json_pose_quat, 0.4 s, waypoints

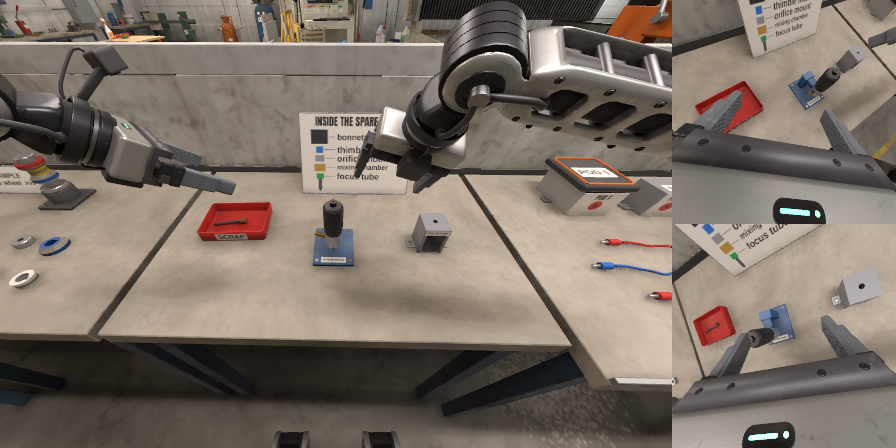R 454 -93 235, 48 15 -86, -11 -97 -23, 99. L 439 206 258, 53 -51 -67, -69 -72 0, 110. Base. Head 0 45. Camera 121 0 453, 71 0 -71, 0 -100 0
{"right": {"position": [0.454, -0.093, 0.235], "rotation": [0.097, -0.962, 0.083, -0.241], "gripper": 0.099}, "left": {"position": [0.439, 0.206, 0.258], "rotation": [0.152, 0.848, -0.341, 0.376], "gripper": 0.110}, "base": [0.000, 0.000, 0.000], "head": [-0.002, 0.783]}

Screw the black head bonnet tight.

{"right": {"position": [0.445, -0.145, 0.252], "rotation": [0.140, -0.902, -0.219, -0.344], "gripper": 0.108}, "left": {"rotation": [0.151, 0.848, -0.341, 0.376]}}
